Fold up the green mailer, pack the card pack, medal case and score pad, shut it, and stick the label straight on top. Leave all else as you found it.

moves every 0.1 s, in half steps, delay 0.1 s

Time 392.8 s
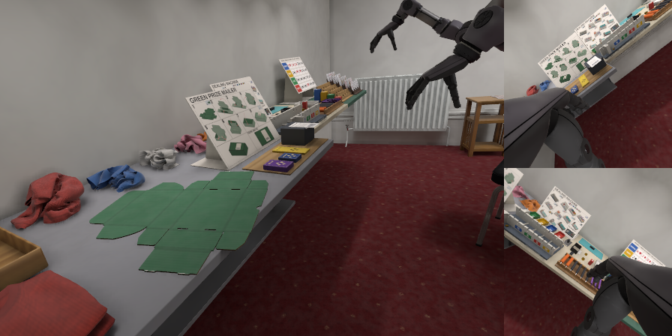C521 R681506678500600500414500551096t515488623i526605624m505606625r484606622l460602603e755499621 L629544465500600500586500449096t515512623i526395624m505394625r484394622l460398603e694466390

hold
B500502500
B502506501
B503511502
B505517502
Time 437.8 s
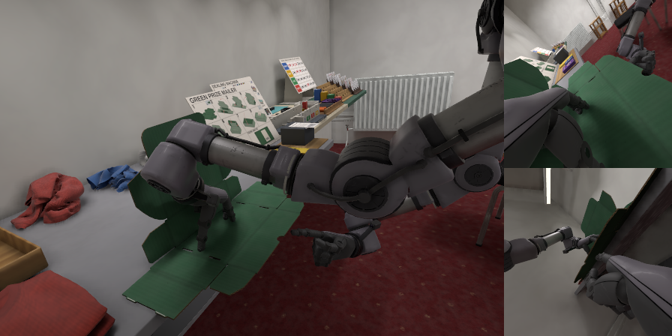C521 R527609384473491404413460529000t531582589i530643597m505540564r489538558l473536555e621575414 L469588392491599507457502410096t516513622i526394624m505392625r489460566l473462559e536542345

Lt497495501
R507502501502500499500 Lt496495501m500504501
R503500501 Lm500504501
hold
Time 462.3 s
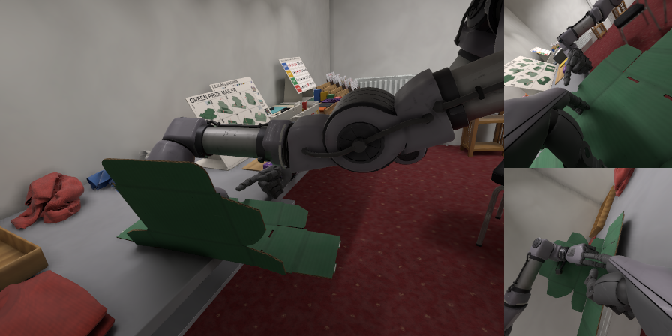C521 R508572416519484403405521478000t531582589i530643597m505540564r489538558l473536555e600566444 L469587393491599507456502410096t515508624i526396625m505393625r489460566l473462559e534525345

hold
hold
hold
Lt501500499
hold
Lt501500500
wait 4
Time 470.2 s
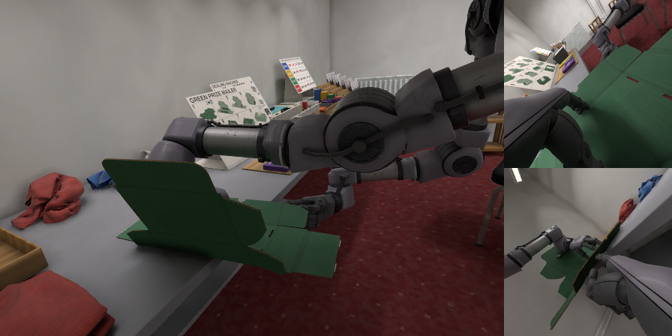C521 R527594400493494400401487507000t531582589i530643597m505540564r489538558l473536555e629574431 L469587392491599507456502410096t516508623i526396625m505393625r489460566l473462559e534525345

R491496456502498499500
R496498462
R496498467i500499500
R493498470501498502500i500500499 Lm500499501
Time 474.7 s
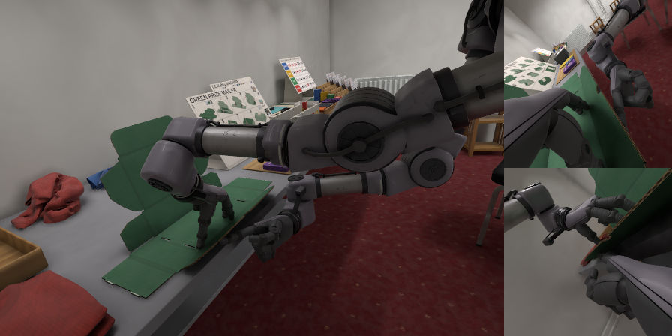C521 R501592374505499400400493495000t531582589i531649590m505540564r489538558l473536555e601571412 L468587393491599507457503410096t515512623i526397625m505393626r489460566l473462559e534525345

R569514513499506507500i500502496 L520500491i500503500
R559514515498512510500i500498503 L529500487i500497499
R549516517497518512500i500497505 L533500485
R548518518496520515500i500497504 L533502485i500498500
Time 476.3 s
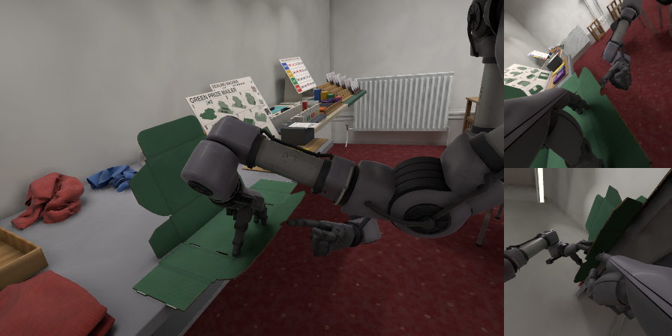C521 R530602385472490404410467529000t531582589i530643597m505540564r489538558l473536555e633576415 L487587384491599507456502410096t515512623i526396624m505393626r489460566l473462559e553550344

L460494522i500499500
L460494522500502500500
L460496524
L460498524
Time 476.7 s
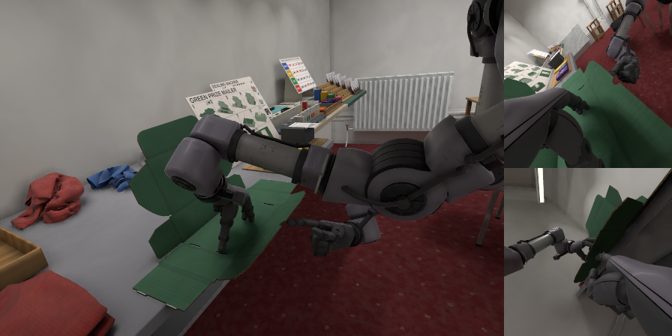C521 R530602385472490404410467529000t531582589i530643597m505540564r489538558l473536555e633576415 L478586390492599506455502411096t515512623i526395624m505393626r489460566l473462559e544540345

L460496522
L470496516500502500500
L485498507
hold
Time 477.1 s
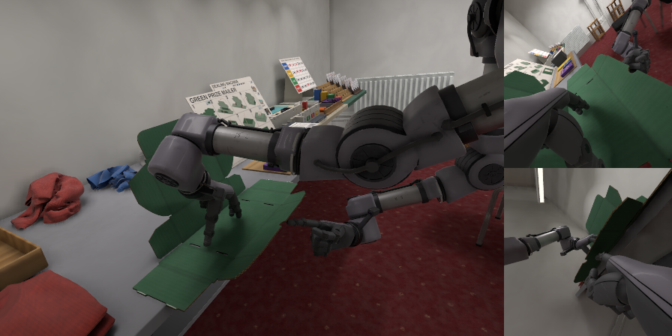C521 R530602385472490404410467529000t531582589i530643597m505540564r489538558l473536555e633576415 L472586393492599506454502411096t515512623i526394624m505393626r489460566l473462559e536528346

hold
hold
R505500511500496500500 L502506504500498500500
R510500522500494500500 L502512505
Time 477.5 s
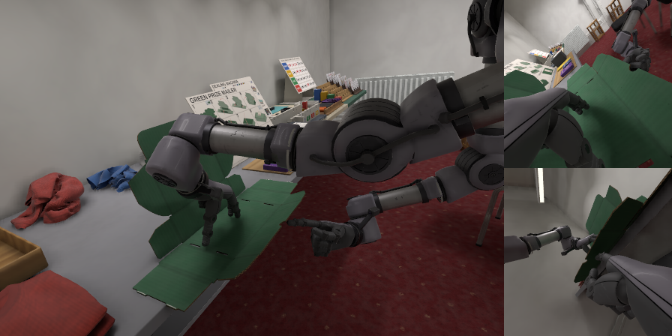C521 R530602385473490404410467529000t531582589i530643597m505540564r489538558l473536555e633576416 L472586393492599506454502411096t515512623i526394624m505393626r489460566l473462559e537529346

R507500521 L503516507500498500500
L503514507
R499500498 L502518504498496501500
L503522503498496501500
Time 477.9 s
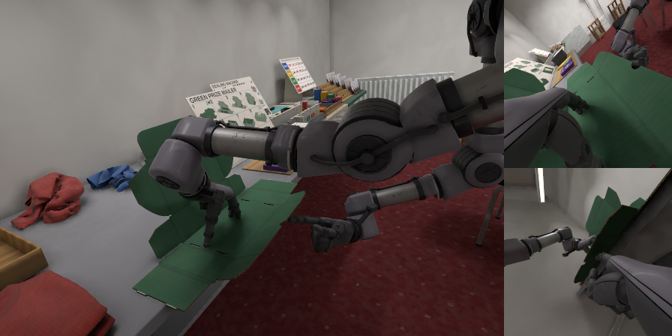C521 R531602387475490404410467527000t531582589i530643597m505540564r489538558l473536555e633575418 L472588395491599507456502410096t515513623i526394624m505392625r489460566l473462559e537529346

L506522504m500501500
hold
Lt499498501m500501501
Lt499497501
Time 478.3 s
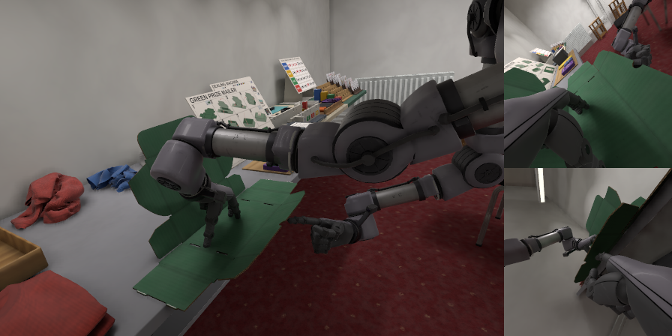C521 R531602387475490404410467527000t531582589i530643597m505540564r489538558l473536555e633576418 L472588395491599507456502410096t515515622i526395624m505393624r489460566l473462559e537529346

Lt499496501
Lm500501502
R503500503 Lt499495502
R503498503
Lt499494502m500501502
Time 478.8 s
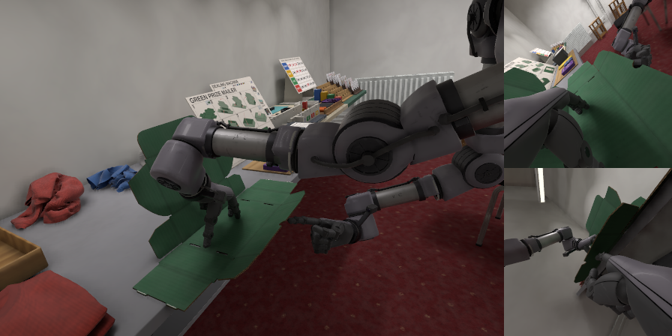C521 R531602387475490404410467527000t531582589i530643597m505540564r489538558l473536555e633576418 L472588395491599507456503410096t515514622i526395624m505393625r489460566l473462559e537529346

hold
Lt499494502m500501502
Lt499494502
R504490505498498495500 Li500501500
R507470506493496485500 Lt499494502i500502500
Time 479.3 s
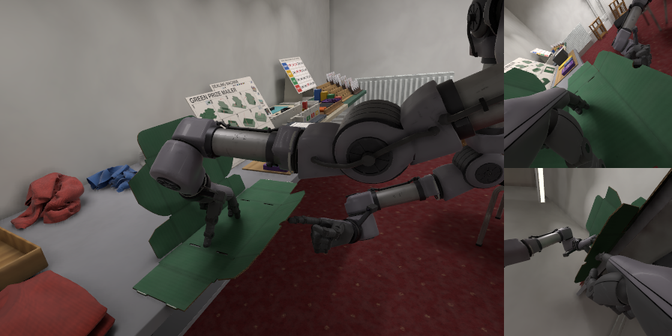C521 R532602388475490404410467527000t531582589i530643597m505540564r489538558l473536555e634576418 L472588395491599508456503410096t515513623i526394624m505393625r489460566l473462559e537529346

R507456506490494478500 Lt499493502
R505448506487494475500 Li499505502
R498446510486496473500 Li499506502m500502502
R492444512488496473500i500500501 Li499508502
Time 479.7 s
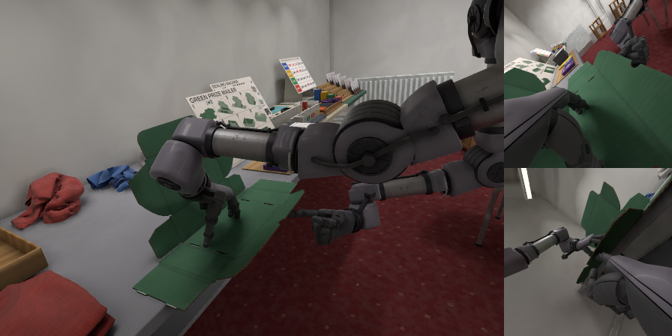C521 R532592389477486404404484525000t531582589i530643597m505540564r489538558l473536555e642575416 L472588395491599508456503410096t515513623i526396625m505393625r489460566l473462559e537529346

R488446512487498471500i500499502 Li499505501
R483446512487498471500i500499502 Lt499492502i499506501
R478450514489500470500i500502498 Li500505501
R474454516489500470500i501506493
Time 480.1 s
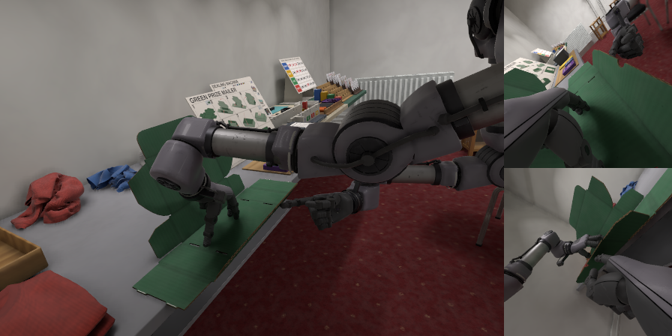C521 R529580392475482405404512524000t531582589i530639602m505540564r489538558l473536555e644574413 L472588395491599508457503410096t514513623i525399625m505394626r489460566l473462559e537529346

R471460518489500470500i501510488 Li499506502
R469466518491498471500 Li499507502m500502501
R469476523497492473500i501508490 Li499508502
R472484530505484476500
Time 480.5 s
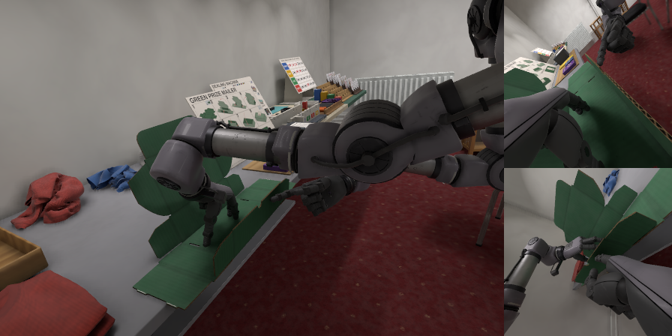C521 R522572395473482405408534520000t531582589i530643597m505540564r489538558l473536555e638575412 L472588395491599508457503410096t514512623i525399626m505393626r489460566l473462559e537529346

R476490530510482478500i501505493 Li499509502
R483494525511486480500i501505493 Lt500492502m500502500
R486496517512488482500 Lt501492502i499509502
R487496515512488482500
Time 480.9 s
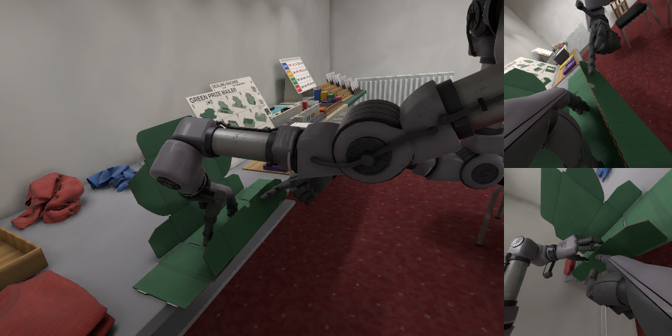C521 R519571400482492402412546512000t531582589i530644596m505540564r489538558l473536555e628576420 L471588396491599508457503410096t515512623i525399626m505393626r489460566l473462559e537529346

R485498515514486478500 L509522496m500502500
R481498517517484475500
R480504518516486477500
R482512514511490484500i501505493
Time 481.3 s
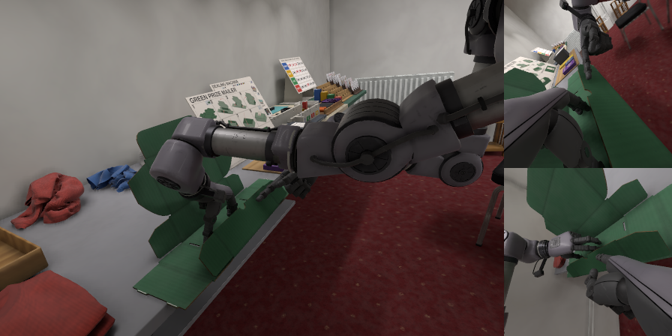C521 R515570402491503400419558509000t531582589i530644596m505540564r489538558l473536555e616574424 L471588396491599507457503410096t515512623i525399626m505394625r489460566l473462559e537529346

R488522512507494492500i501505493 Lt501493502
R488528508i501505493 Lt501494501
R491530504i501505493 Lt501495501m500499500
Ri501505493
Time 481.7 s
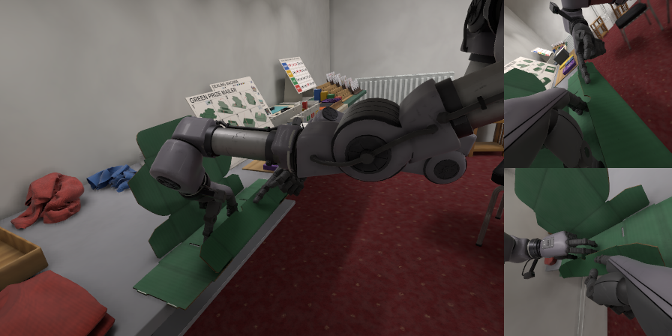C521 R512572405494509401420559510000t531582589i529634606m505540564r489538558l473536555e613574425 L471588396491599508457503410096t515512623i525400626m505395626r489460566l473462559e537529346

Ri501510489 Lt501496501
Ri502514486
Ri502514486
hold
hold
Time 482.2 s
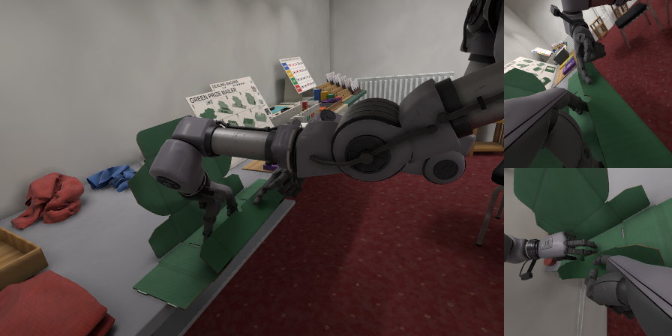C521 R512572405494509401419558510000t531582589i529633606m505540564r489538558l473536555e613574425 L471588396491599507457503410096t515512623i525400626m505394625r489460566l473462559e537529346

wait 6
Li499508502
hold
hold
R497514503 Li499507501
R493514508497496493500 Li499506501
hold
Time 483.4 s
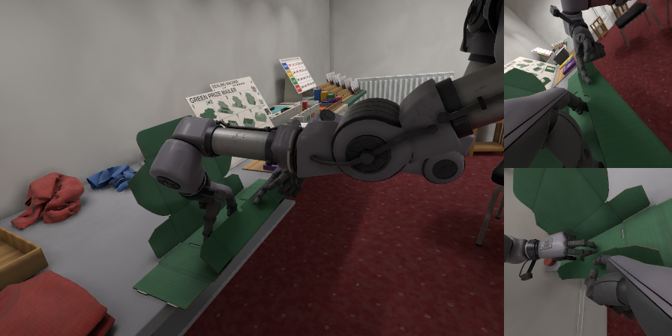C521 R511573405495508400420559509000t531582589i529631608m505540564r489538558l473536555e612573426 L471588396491599507457503410096t515512623i525400626m505394625r489460566l473462559e537529346

Ri502514486
Ri502514486
Lt502496501
hold
R498512501i502514486 Li499507502
Ri502514487
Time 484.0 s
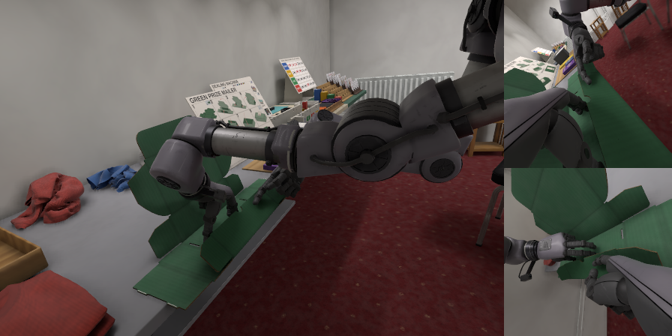C521 R511573406495508400420559509000t531582589i529630608m505540564r489538558l473536555e612573426 L471588396491599507457503410096t515511623i525400626m505394625r489460566l473462559e537529346

hold
Li499506501
hold
Li500505501
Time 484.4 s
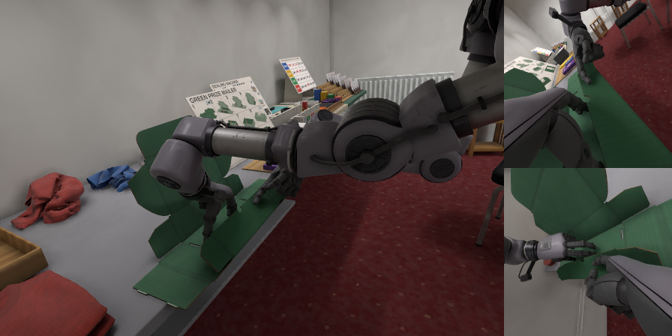C521 R511573406495508400420559509000t531582589i529630608m505540564r489538558l473536555e612573426 L471588396491599507457503410096t515511623i525399626m505394625r489460566l473462559e537529346

Li500505501
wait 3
Li499506502
Li499507502
Lt502497500i499506501
hold
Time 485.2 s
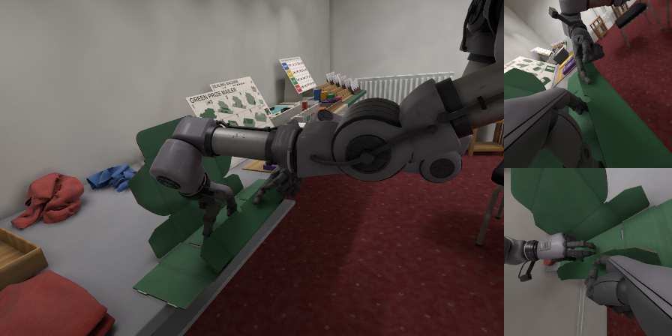C521 R511573406495508400420559509000t531582589i529630608m505540564r489538558l473536555e612573426 L471588396491599507457502410096t515511623i525400626m505394625r489460566l473462559e537529346

Li500505501
hold
hold
Lt503497501i499506501
hold
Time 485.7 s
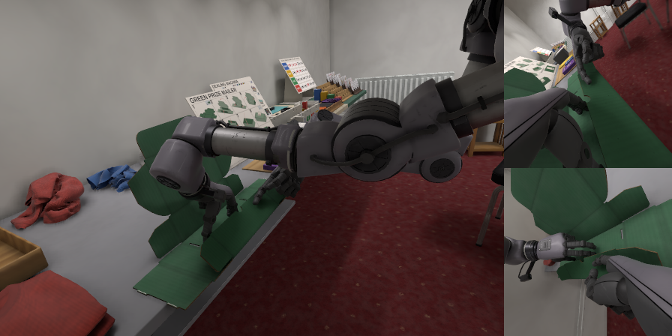C521 R511573406495508400420559509000t531582589i529630608m505540564r489538558l473536555e612573426 L471588396491599507457502410096t515512622i525399626m505393625r489460566l473462559e537529346

Li499507502
Li499509502
hold
Li499507501
hold
